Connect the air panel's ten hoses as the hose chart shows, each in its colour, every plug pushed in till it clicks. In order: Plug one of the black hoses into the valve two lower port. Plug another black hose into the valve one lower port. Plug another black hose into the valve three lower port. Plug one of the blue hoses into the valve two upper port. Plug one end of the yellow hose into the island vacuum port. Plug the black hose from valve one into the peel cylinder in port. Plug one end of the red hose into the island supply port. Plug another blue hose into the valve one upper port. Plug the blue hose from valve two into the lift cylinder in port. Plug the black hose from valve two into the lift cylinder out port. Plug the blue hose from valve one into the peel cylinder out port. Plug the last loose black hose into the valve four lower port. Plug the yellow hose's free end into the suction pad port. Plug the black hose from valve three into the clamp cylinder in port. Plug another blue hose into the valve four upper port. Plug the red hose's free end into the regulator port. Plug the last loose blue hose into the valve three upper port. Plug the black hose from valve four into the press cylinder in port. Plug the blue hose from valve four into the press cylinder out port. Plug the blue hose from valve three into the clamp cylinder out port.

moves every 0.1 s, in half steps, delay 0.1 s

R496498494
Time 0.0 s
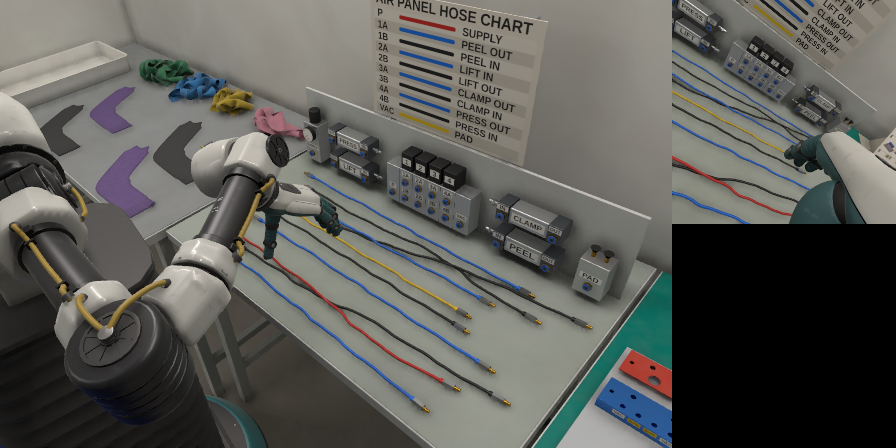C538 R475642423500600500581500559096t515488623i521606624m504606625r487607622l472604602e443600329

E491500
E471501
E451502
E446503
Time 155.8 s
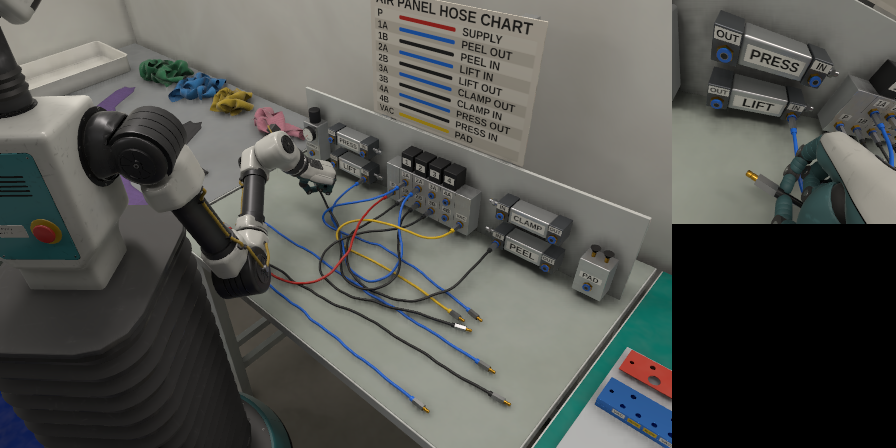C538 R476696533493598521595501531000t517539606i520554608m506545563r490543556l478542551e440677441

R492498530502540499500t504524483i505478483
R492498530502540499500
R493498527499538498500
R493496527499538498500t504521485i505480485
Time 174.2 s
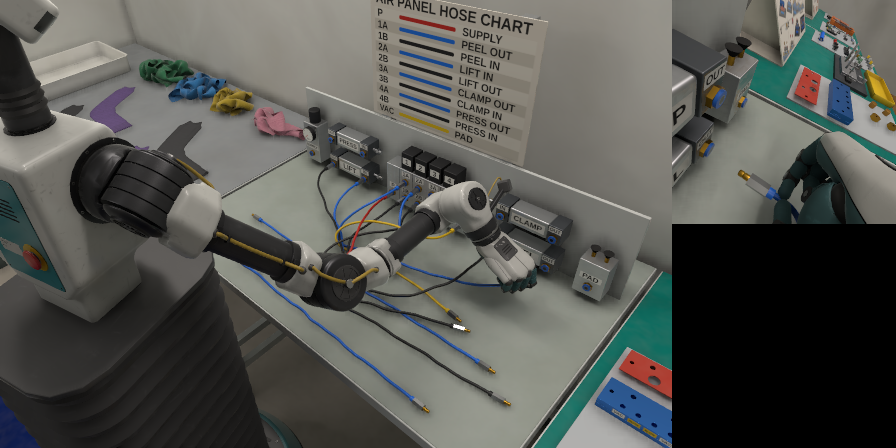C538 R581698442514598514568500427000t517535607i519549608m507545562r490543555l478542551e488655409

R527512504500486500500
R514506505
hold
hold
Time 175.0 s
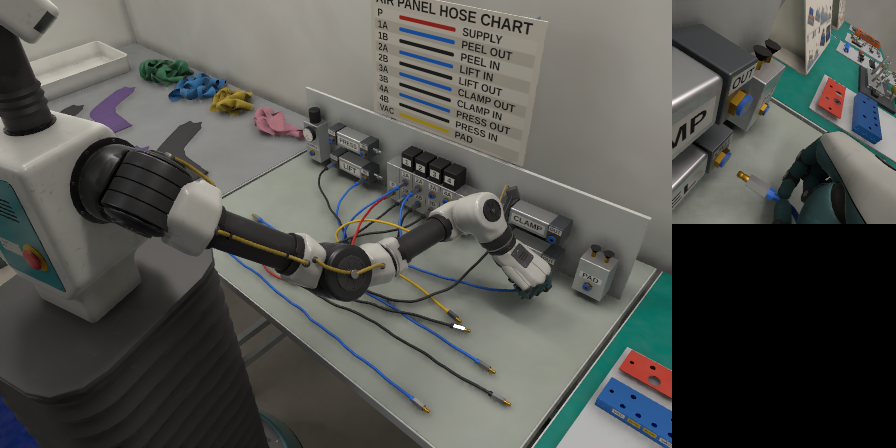C538 R587702443513598515576500435000t517535607i519549608m507545562r490543555l478542551e490652412

R510494503
R511494505t504524483i505479481
R508494506
R507494507
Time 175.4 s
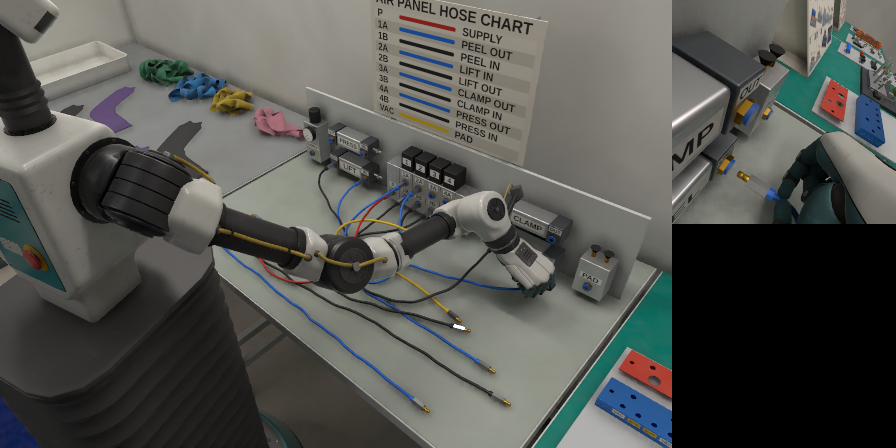C538 R590702444513598515576500435000t517535607i519549608m507545562r490543555l478542551e491650415

R505494506i505479480
R503496507i505479481
R504496505i505479480
R500494503i505479481
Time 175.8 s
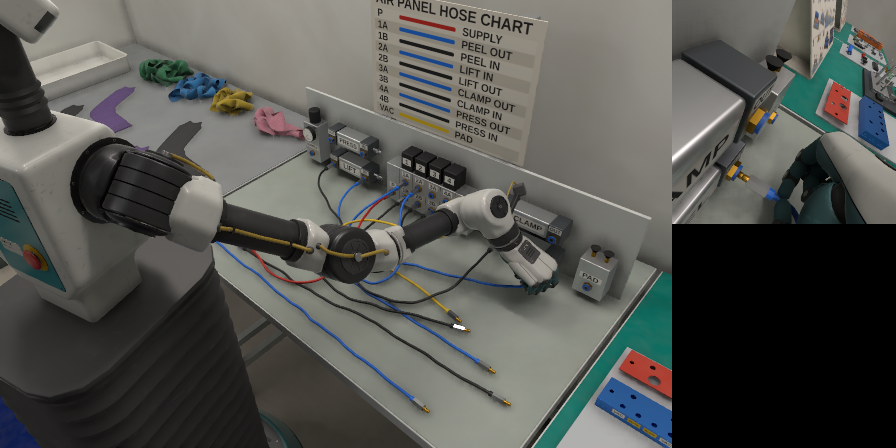C538 R591702445513598515576500435000t517535607i520549608m507545562r490543555l478542551e492648419

Ri505479480
R497494500t505525482i506478479
hold
Rt504525482
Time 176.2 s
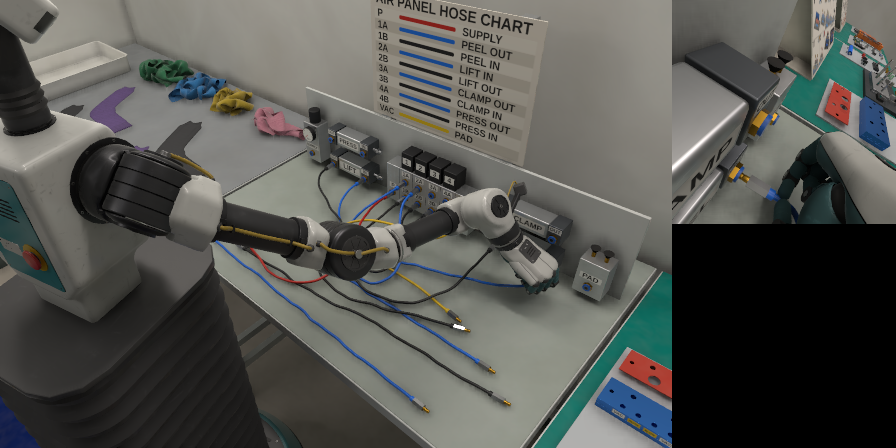C538 R592702445513598515576500435000t517535607i519549608m507545562r490543555l478542551e492647420

hold
R500494503
R506494509
R511492515
R514492518
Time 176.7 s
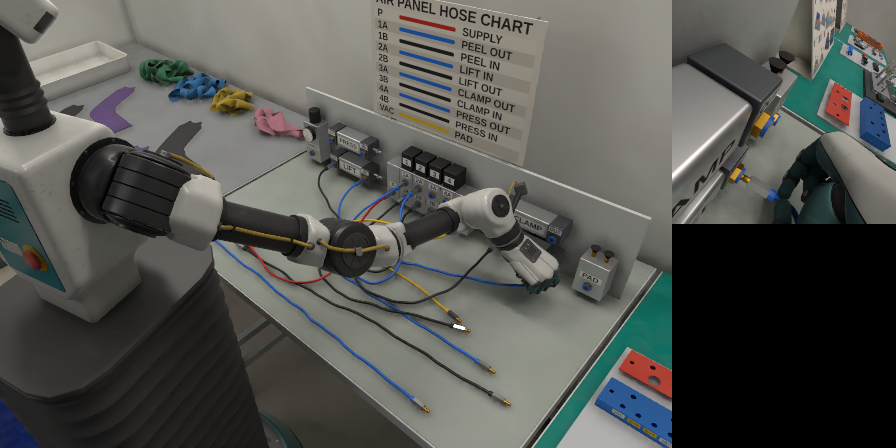C538 R592702446513598515576500435000t517535607i519549608m507545562r490543555l478542551e493646422

R512490518
hold
R504492512i506478480
hold
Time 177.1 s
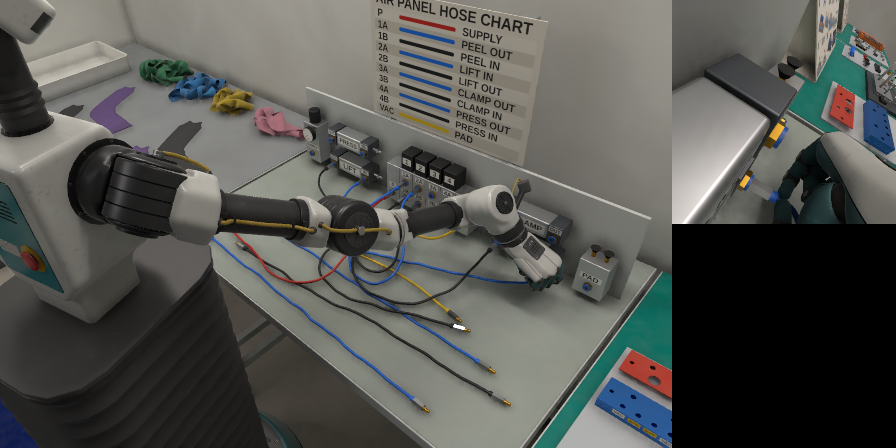C538 R594702447512598515576500435000t517535607i519549608m507545562r490543555l478542551e495639428

Ri506478479
Ri506478480m500500501
R499492504t503519487i504485486m500500502r500499502l500499501
R496492502t502507496i501501496m500499504r500499504l501499503
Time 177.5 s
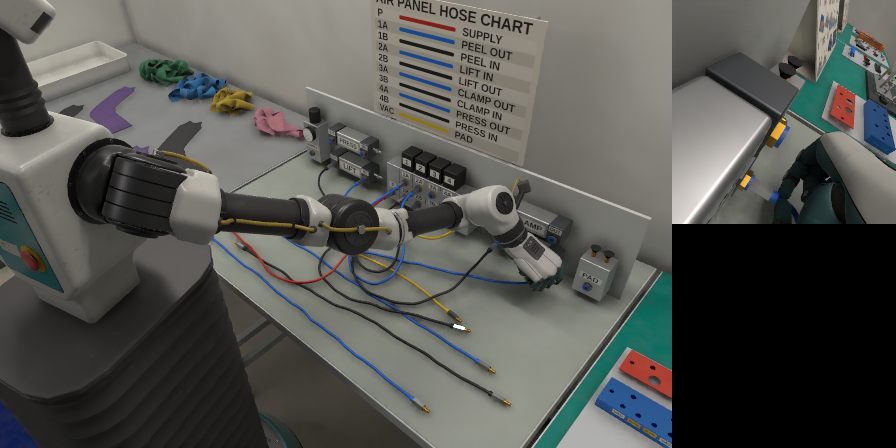C538 R594702447512598515576500435000t517535607i519549608m507545562r490543555l478542551e495639428

R497492500t501497500i499512500m499499509r500498508l501498507
R497492500t501495501i498513500m499499506r500499505l500499505
R497486498t501495501i497513501m500500506l500499503
R492482494t501497500i499505501r500500502l500500502
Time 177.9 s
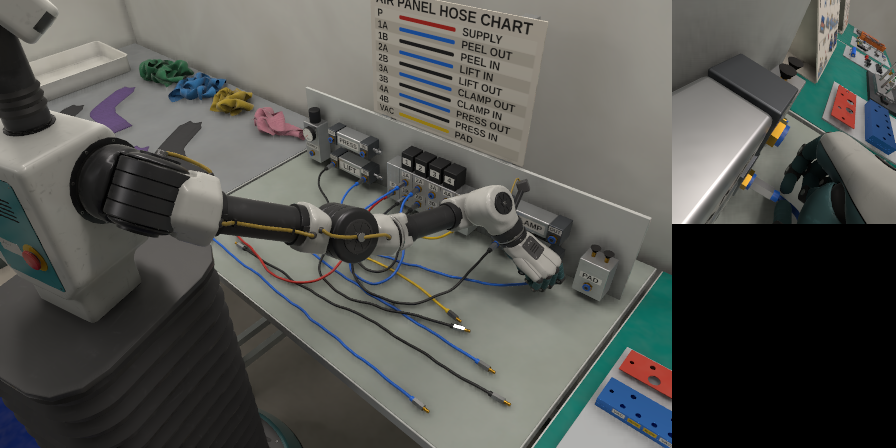C538 R594702448513598515576500435003t517533607i519558607m506543570r490541562l479539556e494642425

R487466488l501499502
R480458480t500501499i500498500m500500502r500500502l500500502
R483466486r500500502l500500502
hold
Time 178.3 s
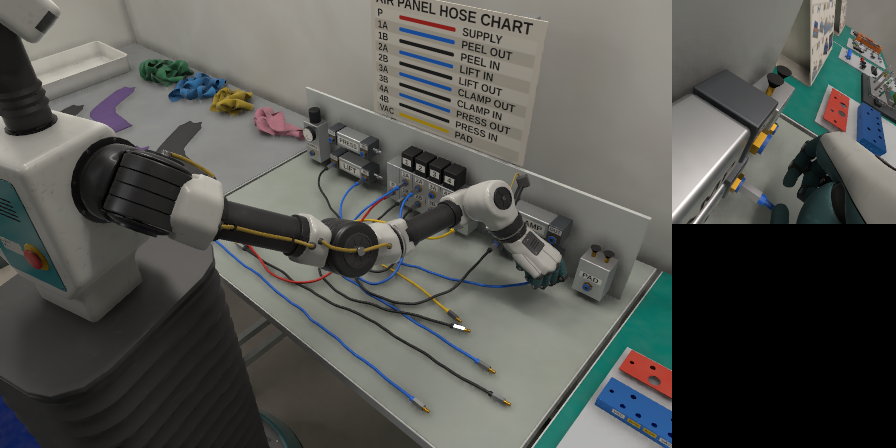C538 R592697446513598515576500435008t518530607i518563608m507544573r490541564l479539559e493647419

Rr500499501
Rr500499501
R496496499
hold
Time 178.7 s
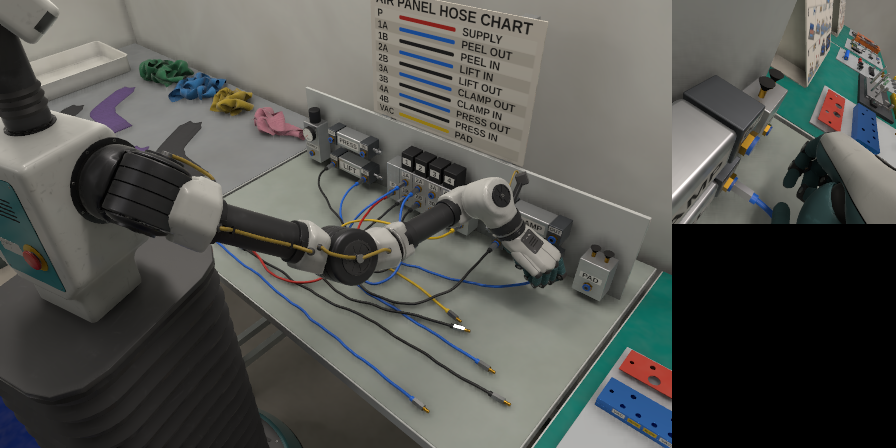C538 R592695445513598515576500435007t517531606i518563608m507543574r490540566l478539560e493647417

hold
B501504496
B505516484
B510530469
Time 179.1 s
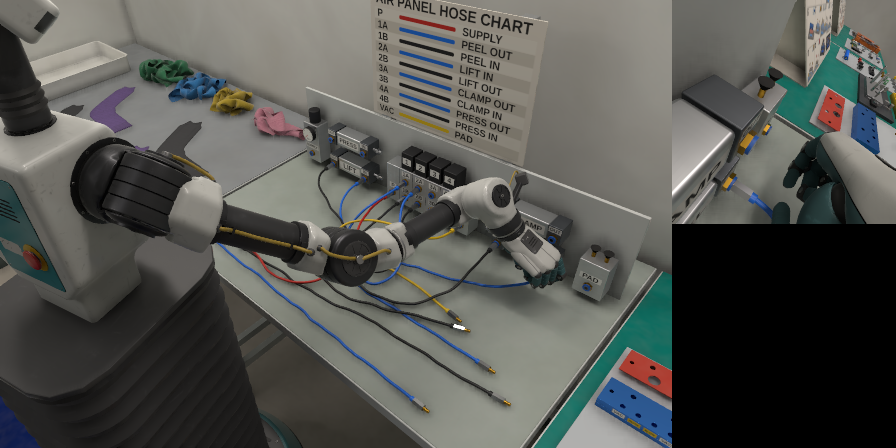C538 R591696444513598515576500435006t517532606i518563608m507543574r490540566l478539560e492648417

B513539460
B512540460
B509531469
B505515485
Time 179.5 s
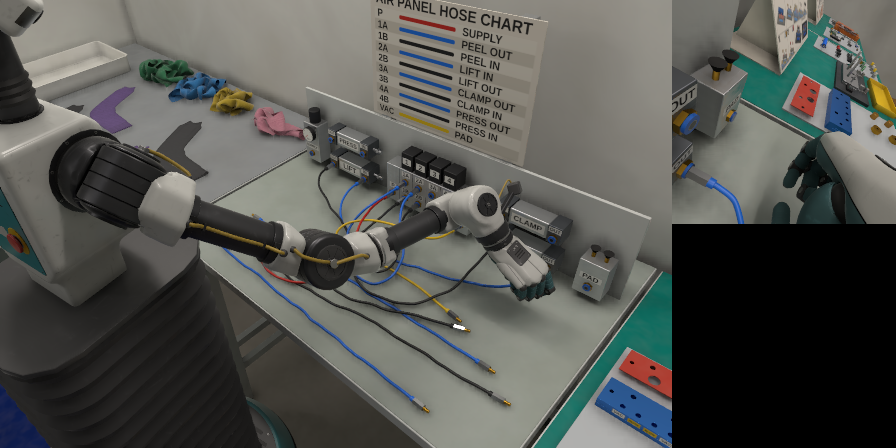C538 R582695435515598513568500427006t517532606i518563608m507543574r490540566l478539560e481648417

hold
hold
hold
hold
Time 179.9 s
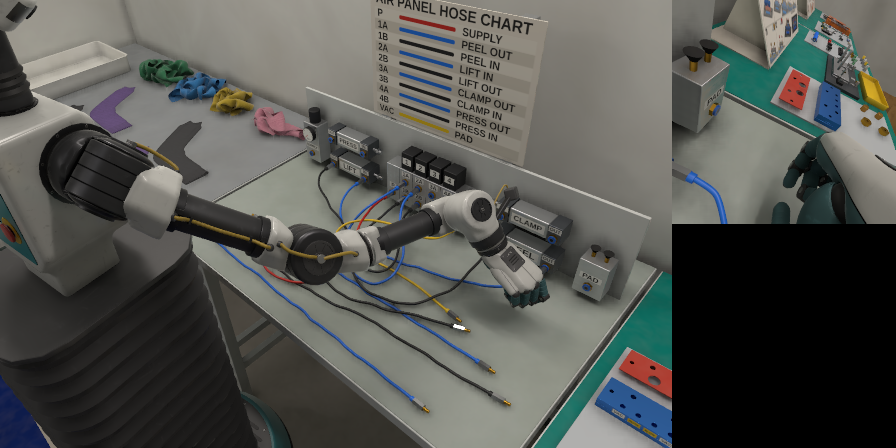C538 R581696432514598513566501425007t517532606i518563608m507543574r490540566l478539560e479647418

hold
hold
hold
hold
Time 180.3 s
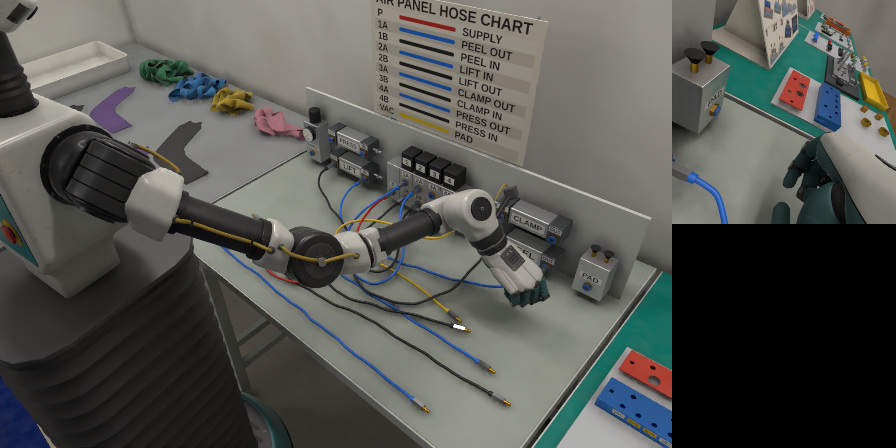C538 R580695433515598513566500425007t517532606i518563608m507543574r490540566l478539560e479648418

hold
hold
R489496490500508500500
R482498479500516500500
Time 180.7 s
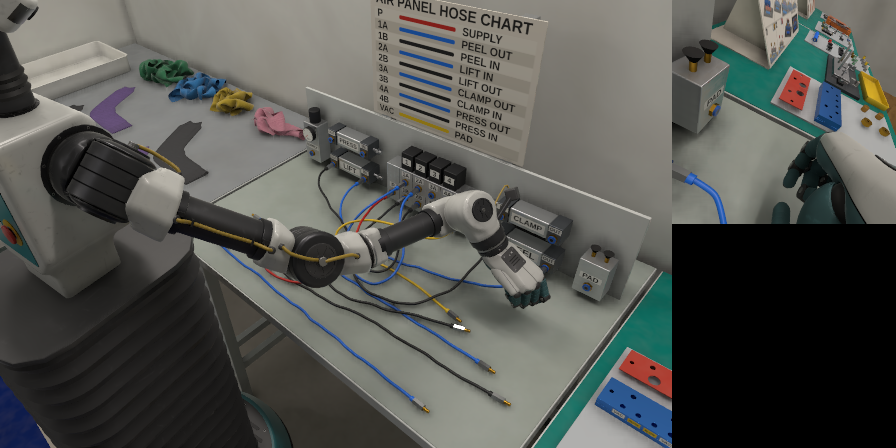C538 R581695432515598513566500425007t517532606i518563608m507543574r490540566l478539560e479648418

R476498465500528500500
R471500456500534500500
R470500450500538500500
R470502450500540500500
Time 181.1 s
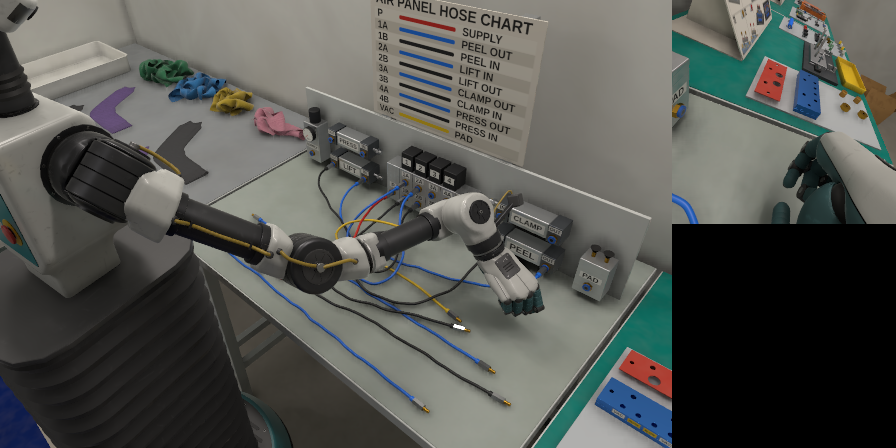C538 R577696426517598511552500415007t517532606i518563608m507543574r490540566l478539560e478649415

R469500452498540499500
R469500452498538499500
R469500452500538500500
R468500449500540500500
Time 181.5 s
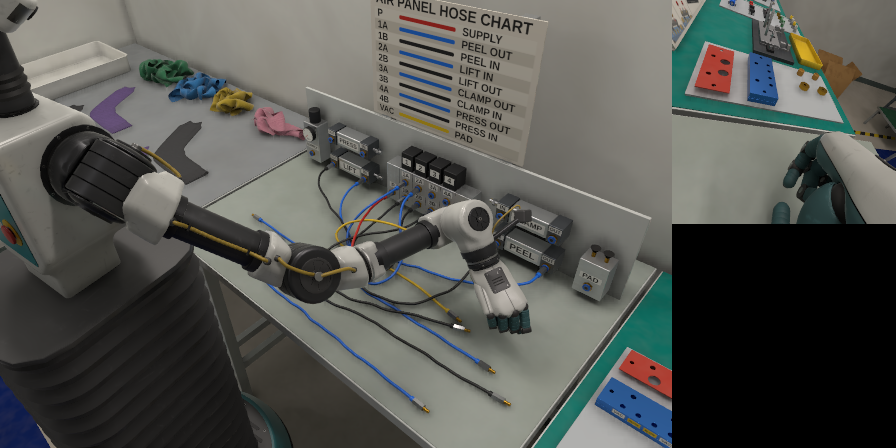C538 R571697416520598505527500404007t517532606i518563608m507543574r490540566l478539560e477651410

R470500450500540500500
R470500450500540500500
R469500452500540500500
R469498452500538500500
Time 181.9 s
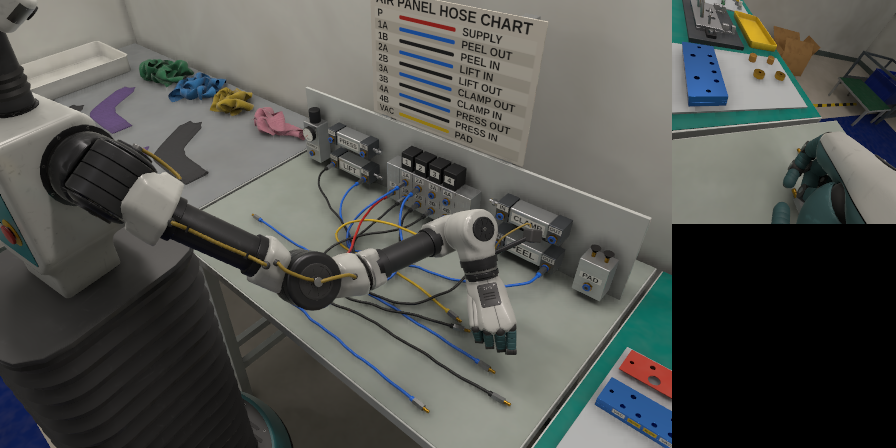C538 R565698405521598500498500400007t517532606i518563608m507543574r490540566l478539560e478650406

R469498452500538500500
R468500449500538500500
R470506450499538502500
R471512456499536502500
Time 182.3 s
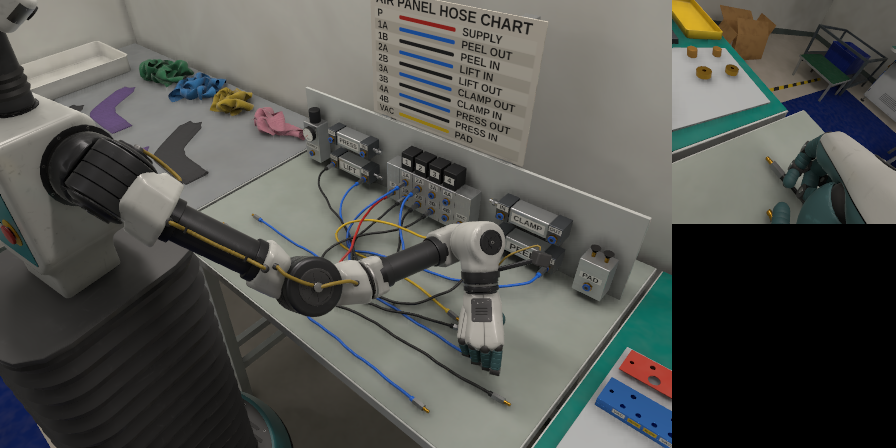C538 R560699395520598494471500404007t517532606i518563608m507543574r490540566l478539560e478649402

R478514466500530500500
R482514475500520500500
R489506487500510500500
R493500496
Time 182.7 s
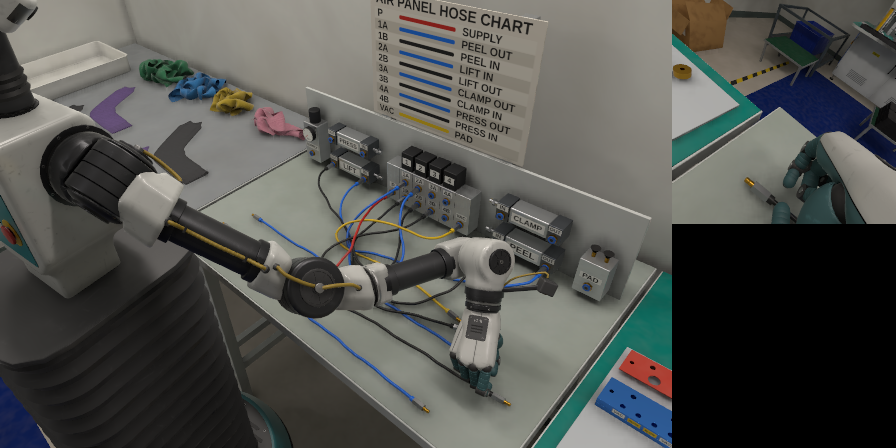C538 R556702387518598490452500412007t517532606i518563608m507543574r490540566l478539560e479648400

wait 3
R496496500
hold
R495494502
R496494500
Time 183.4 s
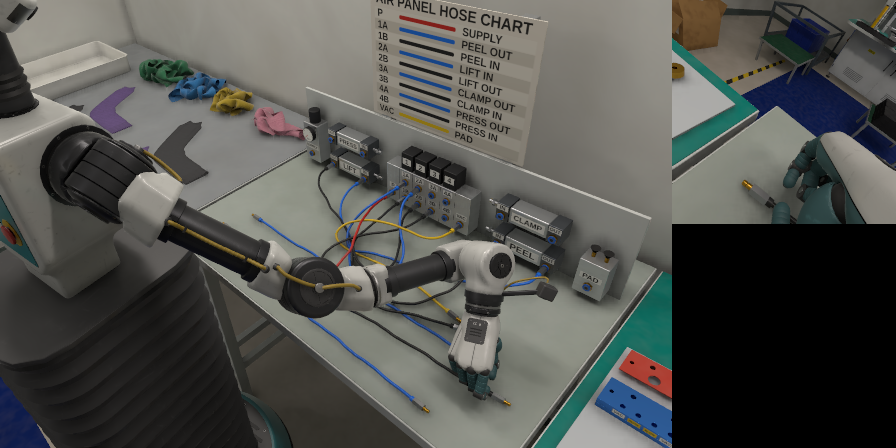C538 R555703387518598490450500413007t517532606i518563608m507543574r490540566l478539560e479648400

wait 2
R496496500
R496508500
R495530502
R495542502500498500500
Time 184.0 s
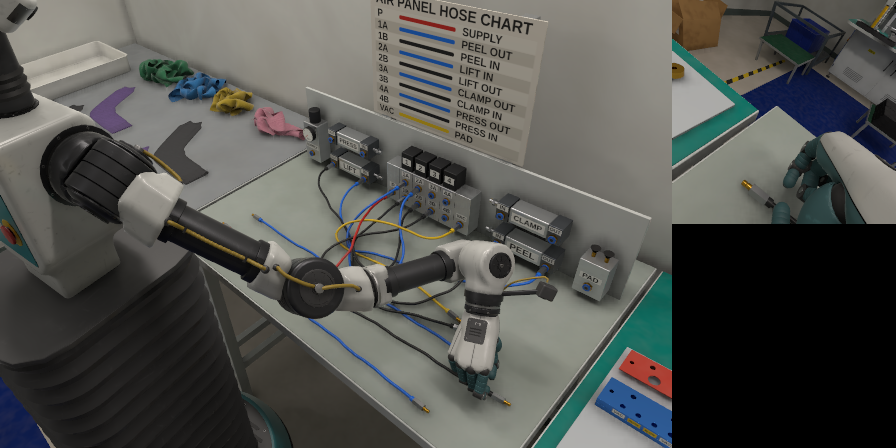C538 R555704387518598490450500413007t517532606i518563608m507543574r490540566l478539560e479648400

R495534502
R496518500
R496504500
hold
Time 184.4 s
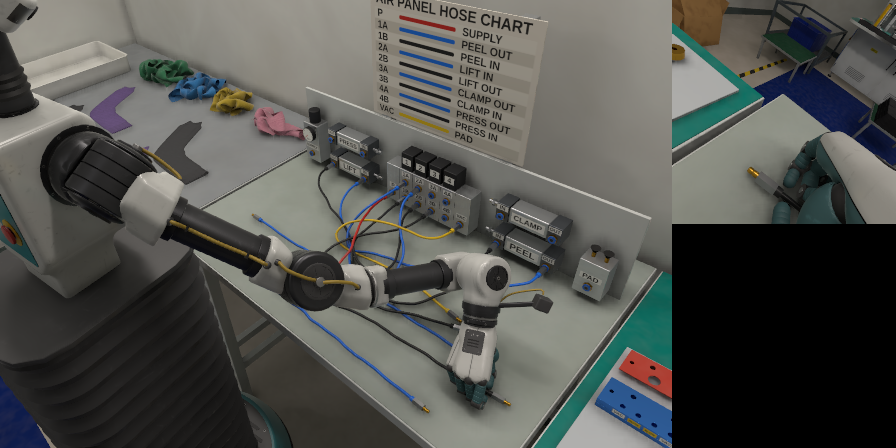C538 R555711387518598490451500413006t517532606i518563607m507543574r490540566l478539560e479649405

hold
Rt500504501i500496501
hold
hold
Rt500503500i501495500
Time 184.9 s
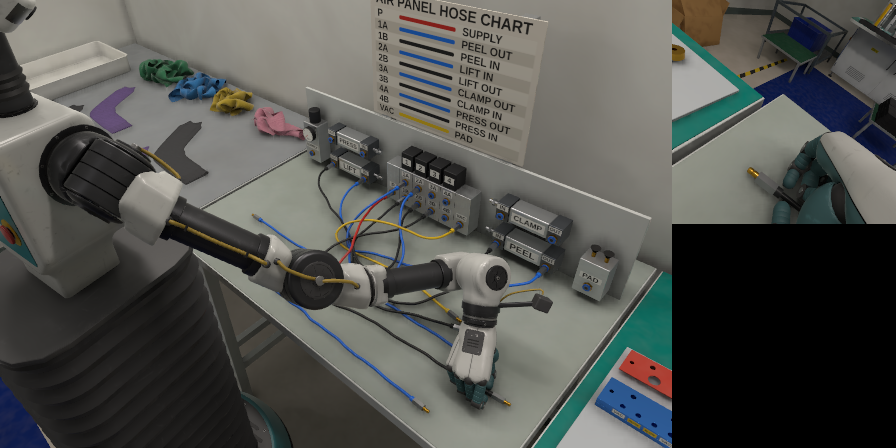C538 R555711387518598490451500413004t517533606i518561608m507543574r490540566l478539560e479648405

Ri501495500
Rt500498500i501495500
Rt500497500i500495500
Ri500495500
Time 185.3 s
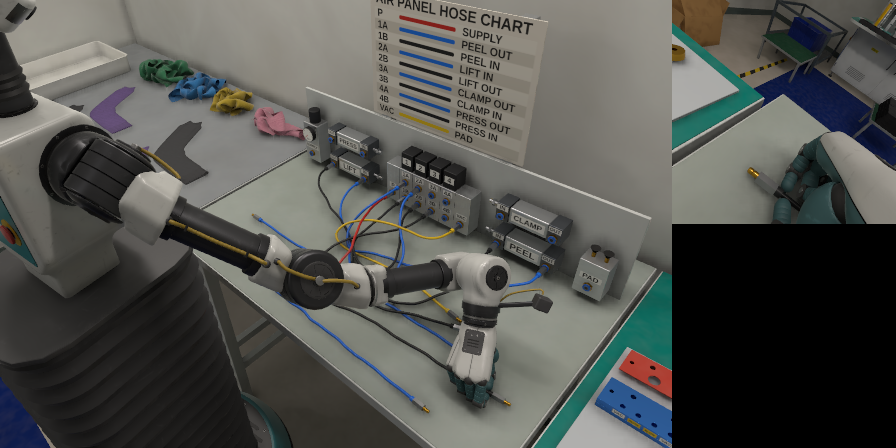C538 R555711387518598490451500413000t518535606i519557608m507543574r490540566l478539560e479648405

Ri500495500
Ri501495500
Ri500498500
Rt501509496i502492495m500500499r500500498l500500499
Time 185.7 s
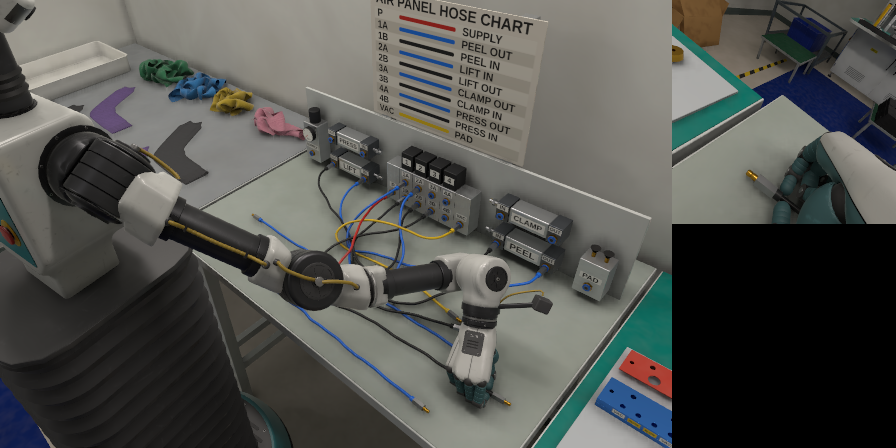C538 R554711386518598490451500413001t517532606i519554608m507543574r490540566l478539560e479648405

Rt502518491i503485489m500500497r500500497l501500497
Rt503524485i504479483
R496496500t503523486m500500497r500500497
R494488499i504480485m500500497r500500497l501500497
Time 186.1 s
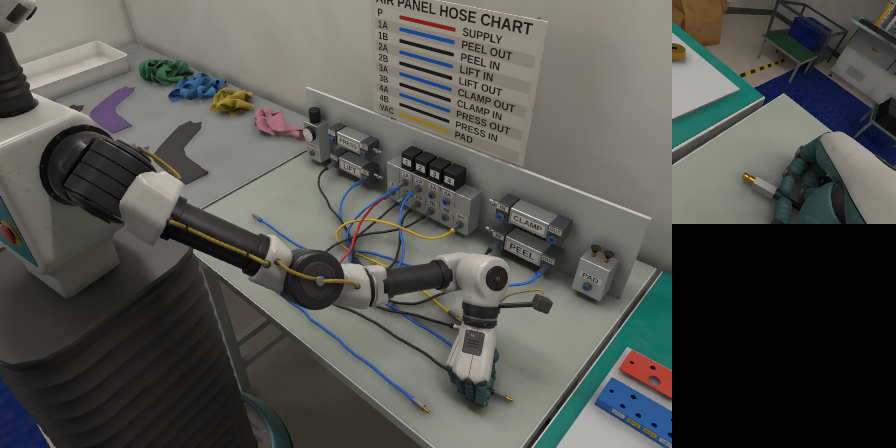C538 R555711387518598490451500413000t518536605i520552606m507544571r490540564l479539558e479648405

R494478499m500500497
R496468498t503520488i504482487m500500497r500500497
R496462500t502516491i503485490m500500497r500500497l500500498
R496460500t501512494i502488493m500500497l500500498
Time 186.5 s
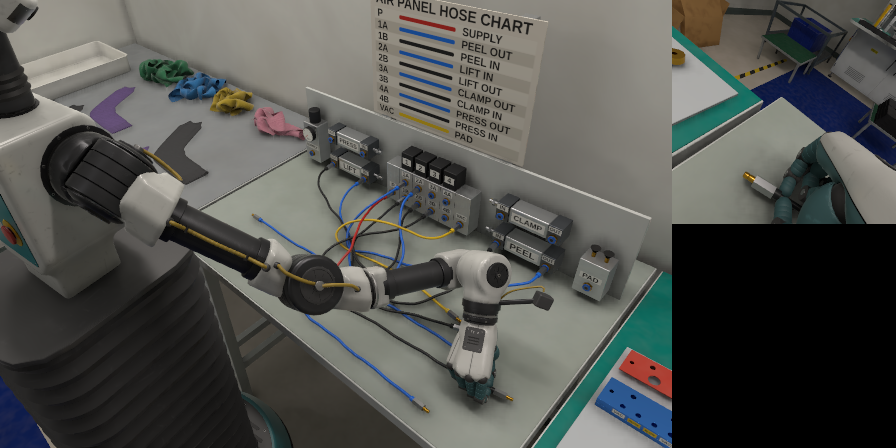C538 R555708387518598490451500413000t518536605i519551607m507544568r490540561l480539555e479649402

R496466500m500500497r500501497l500500498
Rm500500497l500501498
Rm500501498
R497496501r499501499
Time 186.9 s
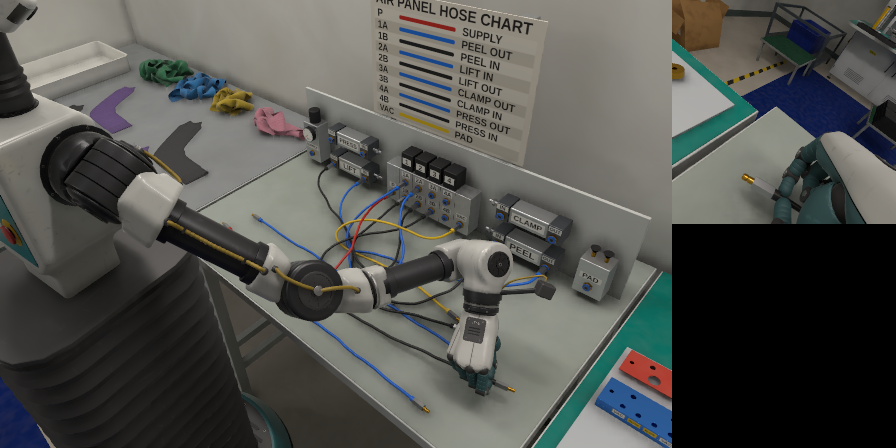C538 R555702387518598490451500413000t518536606i520551608m507544564r491540557l479539552e479649399

Rm500501499l500501499
Rr499502499
R496494503
R493488517500494500500l500501500
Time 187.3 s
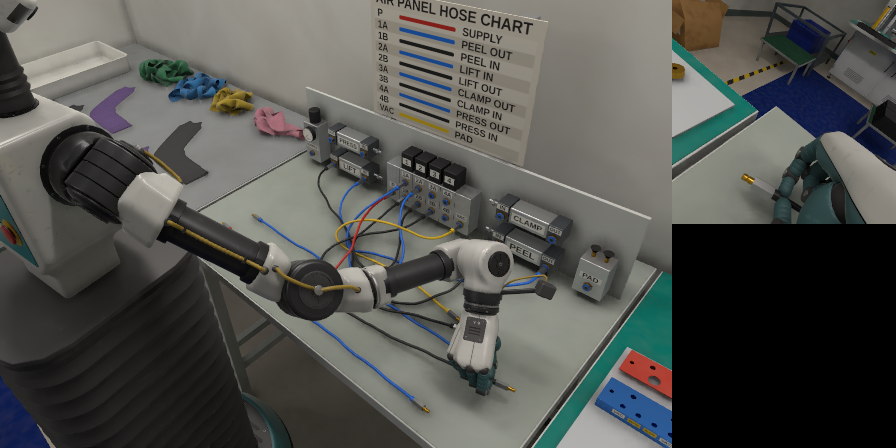C538 R555703387518598490451500413000t518536606i520551608m507545563r490542556l478541551e479648399

R491482538500484500500
R486478565500474500500r500501500
R484478586500468500500
R482480594500464500500
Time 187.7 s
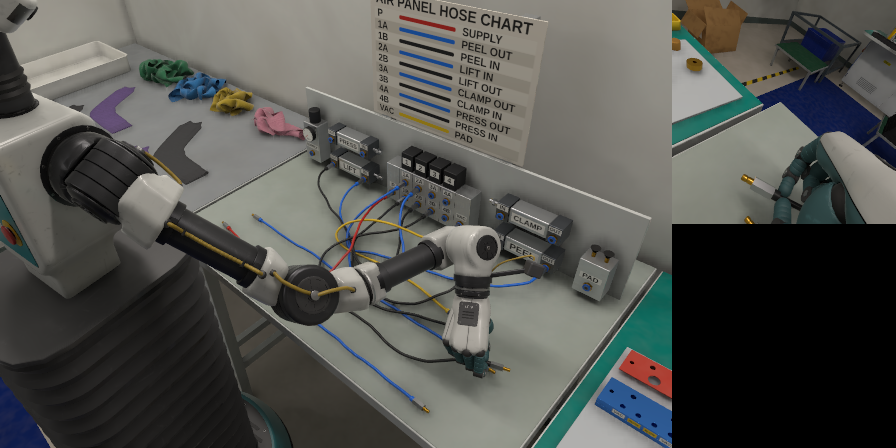C538 R553699397519598492463500407000t518536606i520551608m507545563r490543556l478542551e477651399

R484484595500464500500
R484488595500464500500
R484488594501464498500
R485488594501464498500
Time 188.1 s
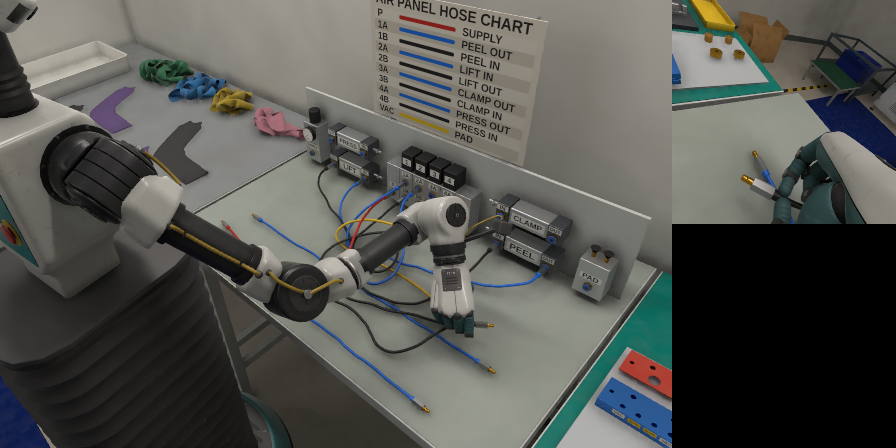C538 R550697417520598497488500401000t518536606i520552608m507545563r490543556l478542551e472657406

R484486595500464500500
R484486595500462500500
R485486594501464498500
R485486594501464498500
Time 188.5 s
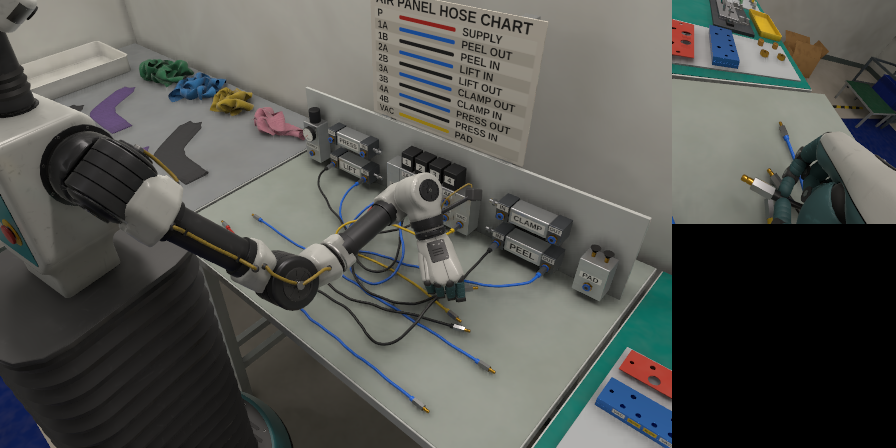C538 R548695437520598503515500401000t518536606i520552608m507545563r490543556l478542551e467661417

R484484595501464498500
R484484595500462500500
R485484594500464500500
R485484594500464500500
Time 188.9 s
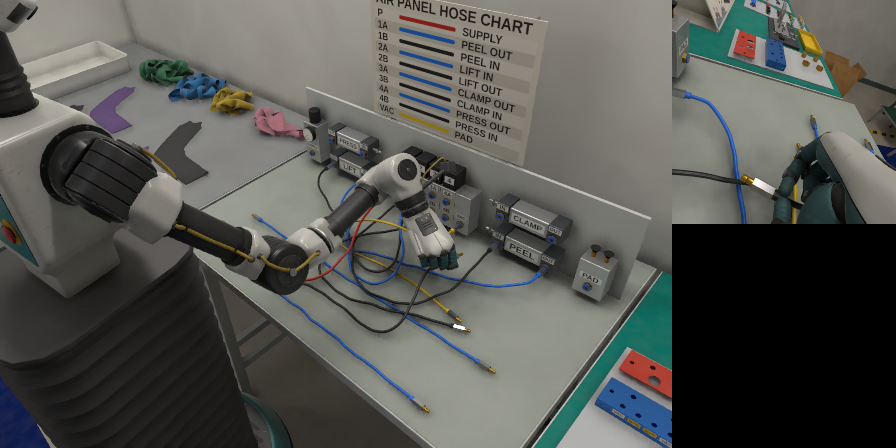C538 R545692456519598508540500408000t518536606i520552608m507545563r490543556l478542551e461662428

R485486594501464498500
R485494592503464499500
R486508586503468499500t501514492i502487491
R493530578501472498500
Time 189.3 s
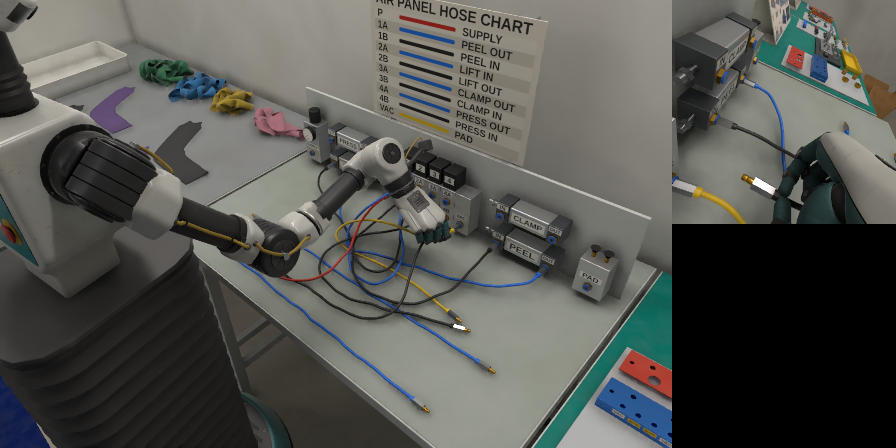C538 R542691476517598513561500421000t518536606i520552608m507545563r490543556l478542551e457661439

R500546568500476500500
R504546552500484500500t502516491i503485489
R505534537503490499500t502519489i503483487
R504518518t503521487i504481485
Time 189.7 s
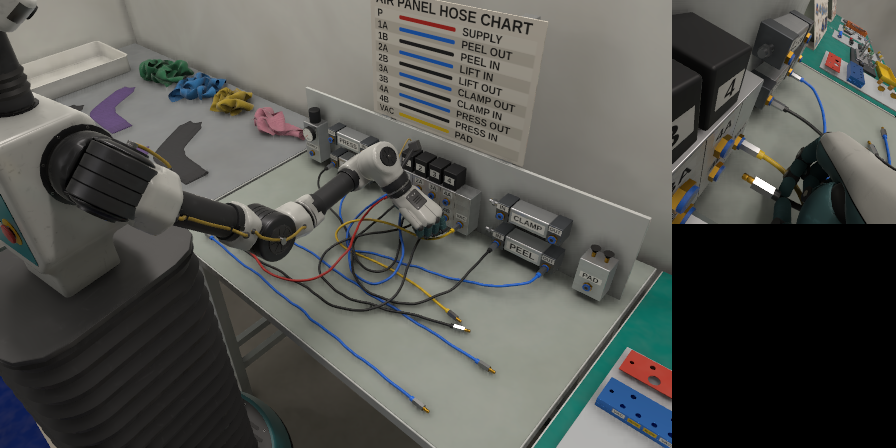C538 R543700489514598515572500431000t518536606i519551608m507545563r490543556l478542551e455657447

Rt503523485i505479483
Rt503519488i504482486r500500499l500500499
Rt502515491i503486490m500501499r500501498l500501499
Rt501512493i502488492r500501499
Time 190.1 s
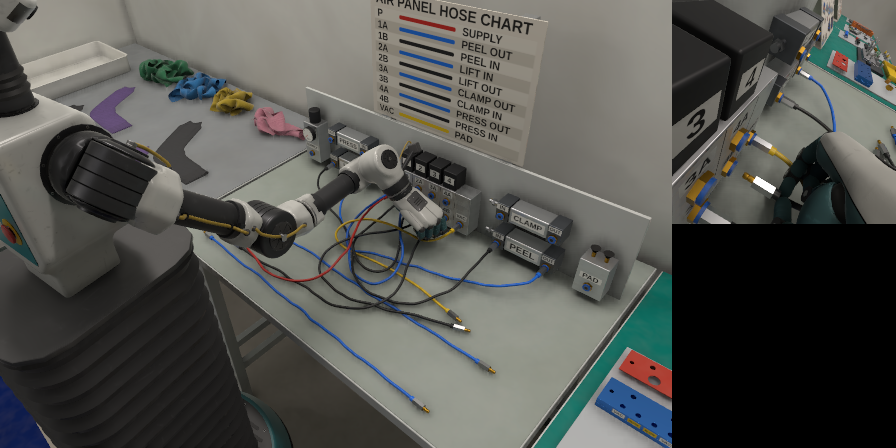C538 R543702491514598516573500432000t518536606i519551608m507545563r490543556l478542551e455656448

hold
Rl501499500
R501496498i502488492m500499501
hold
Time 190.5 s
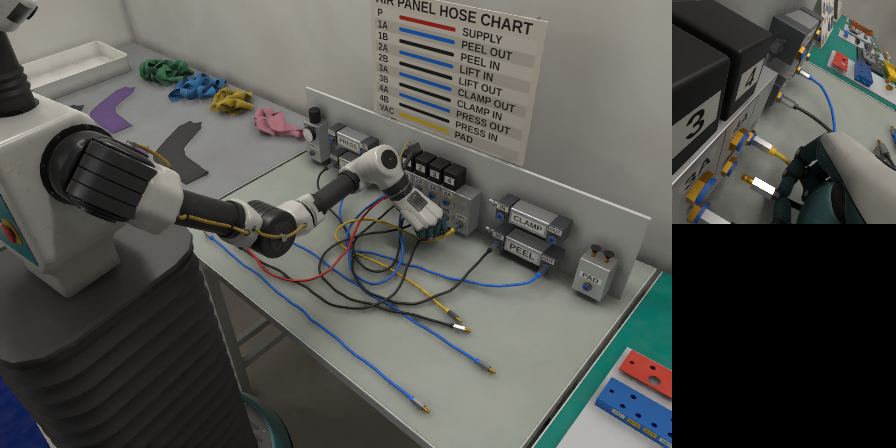C538 R543702491515598516573500432000t518536606i520552608m507546562r490544555l478542550e455656448

R498496499r500499500l500500501
hold
hold
R500496504498500499500
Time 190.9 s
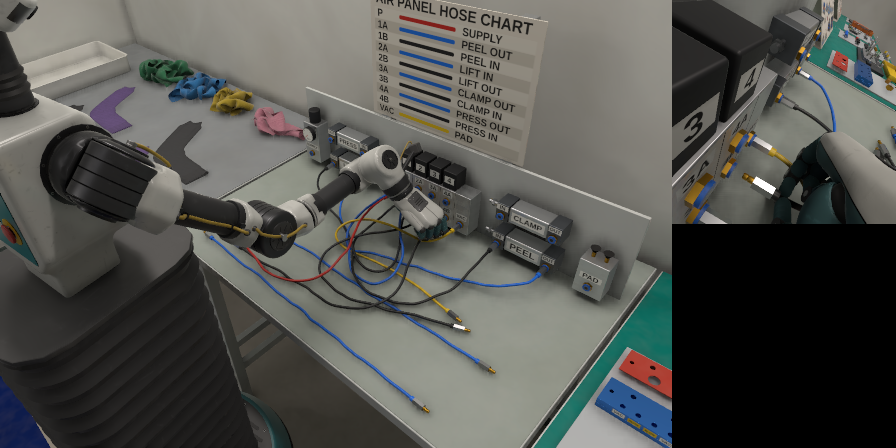C538 R543702490515598516573500432000t518536606i519552608m507545563r490543555l478542551e455656448

R502494510
R503494511
R503496508
R503496506
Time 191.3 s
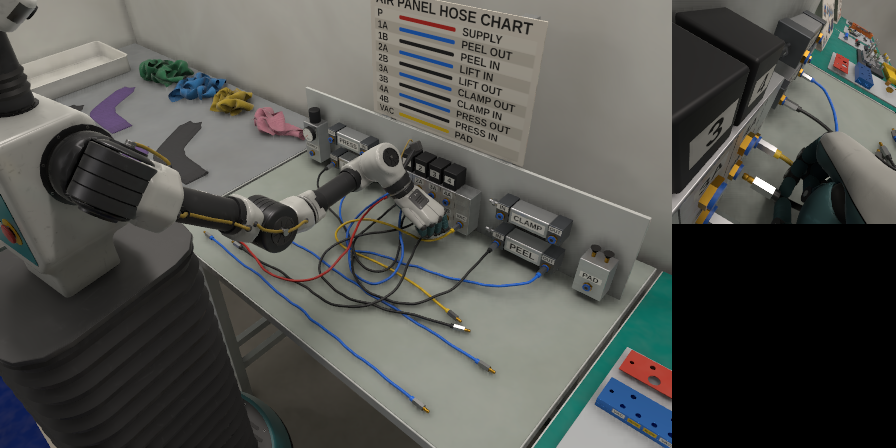C538 R544702492515598515573500432000t518536606i519552608m507545563r490543555l478542551e456655450

R503496506
R503496504
hold
Rt502514492i503487491
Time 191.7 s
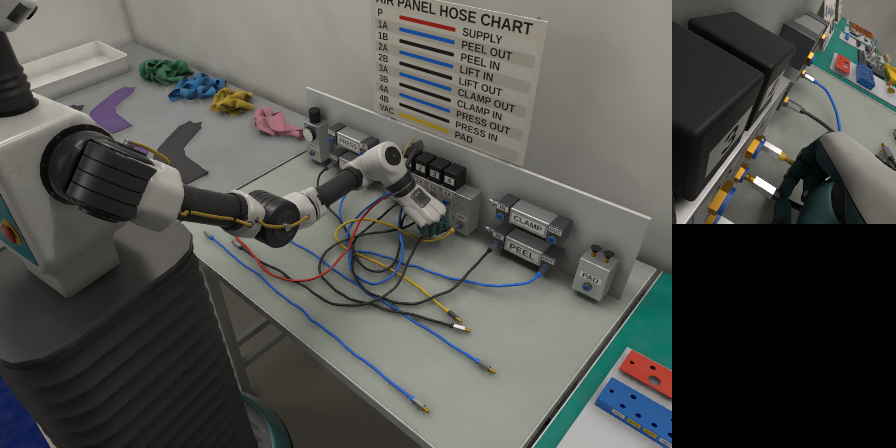C538 R545702493515598515573500432000t517536606i519552608m507545563r490543555l478542551e457653451

Rt502517491i503485489
Rt502519489i504483487
Rt503521487i505481485
Rt503523485i505479483
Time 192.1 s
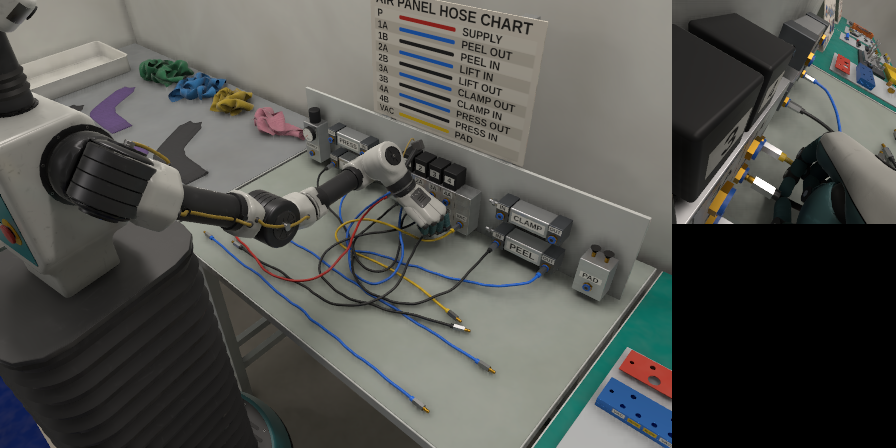C538 R545702493515598515573500432000t517536606i519552608m507545563r490543555l478542551e457653451

R501496503t504525482i506477480
R508496506
R514496512
R518496517i506478481
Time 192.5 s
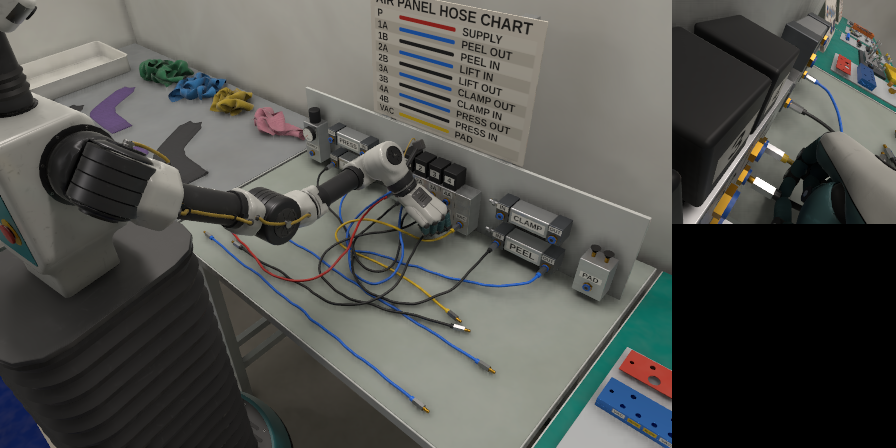C538 R546702494515598515573500432000t517537606i519551608m507545563r490543555l478542551e458652452

R517494518
hold
hold
hold
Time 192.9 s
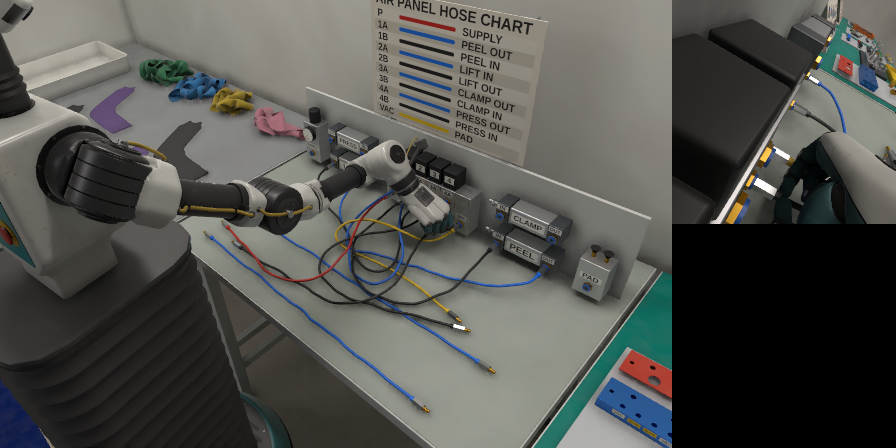C538 R548702495515598515573500432000t517537606i519551608m507545563r490543555l478542551e460647455

R504494505t504524483
R498494499t503518488i504484487m500500502r500499502l500499501
Rt501506496i501499496m500499507r500499504l501499503
R497494501t500496501i499510500m500500507r500498508l501498507
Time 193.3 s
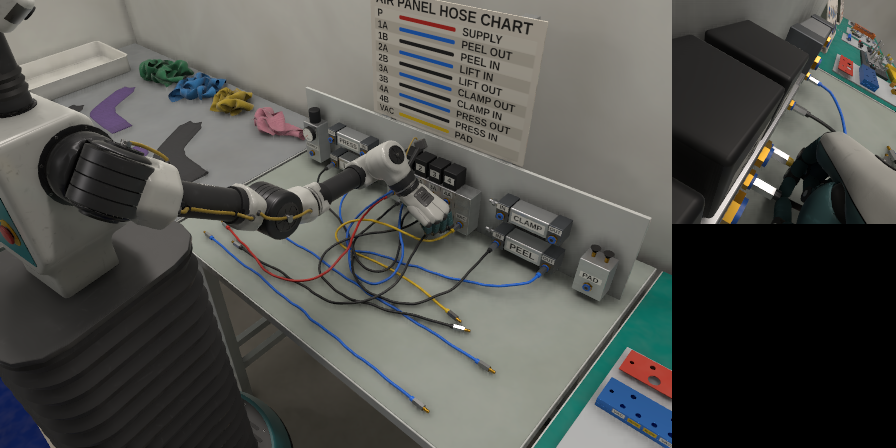C538 R547702495515598516573500432000t517537606i519552608m507545564r490542556l478541551e459649453

R496490498t500494502i498511500m499499509r500499505l501499504
R496482495t500495501i498509500
R491472484500504500500t501493501i499508500m500499504r500500502l500500502
R488458476500508500500t500496500
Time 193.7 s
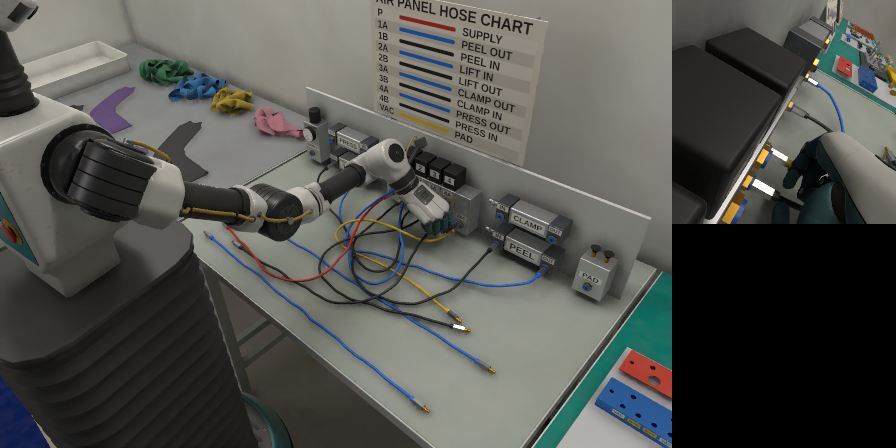C538 R547700494515598516573500432006t517532607i518563608m506543573r490541562l478540556e459650453

R487450461500516500500t500497499i500502500m500500501r500500502
R485452451500522500500r500500502l500500501
R490468443500530500500
R492488437500534500500
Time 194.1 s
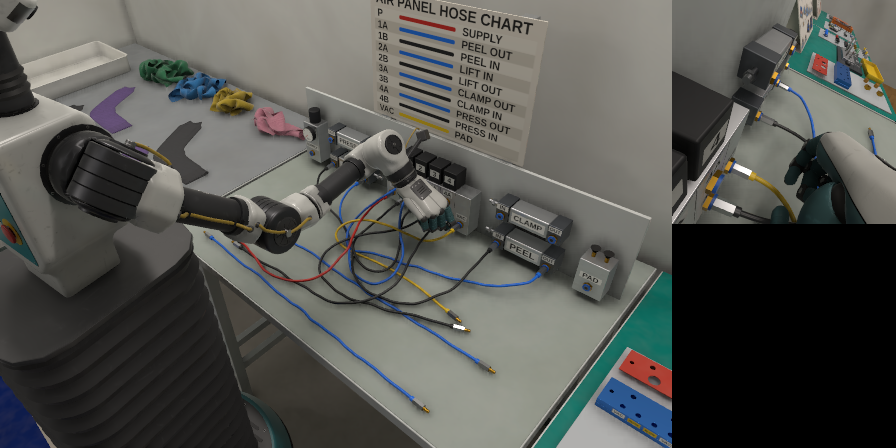C538 R545691486517598514564500423011t517528606i518566607m506543574r490541565l478540559e458654448

R496502435499536502500l501499501
R496508435499536502500
R496508435498536499500
R496510435498536499500
